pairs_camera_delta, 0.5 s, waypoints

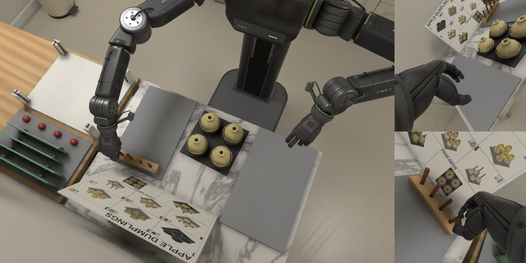R -284 77 1010, 5 37 93, -10 93 -36, 2, tips 14 27 90, 16 47 92, 5 37 62, -8 34 55, -18 33 50. L 317 18 898, 5 37 93, 71 -66 23, 39, tips 12 -13 105, 20 -65 106, 5 -65 106, -8 -34 56, -18 -33 50. Base. Camera 1017, -5 -37 -93

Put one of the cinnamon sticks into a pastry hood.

R: position x=+19 y=-30 z=-63 grip=-2 thumb thumb_x=+1 thumb_y=+5 thumb_z=-2 index index_x=+1 index_y=-4 index_z=-2 middle middle_x=+0 middle_y=+0 middle_z=-6 ring ring_x=+0 ring_y=+0 ring_z=-4 little little_x=+0 little_y=+0 little_z=-3 | L: position x=+0 y=+0 z=+0 grip=-1 thumb thumb_x=+0 thumb_y=+0 thumb_z=+0 little little_x=+1 little_y=+0 little_z=-1 | base forward=+0 left=+0 turn_left=+0.0
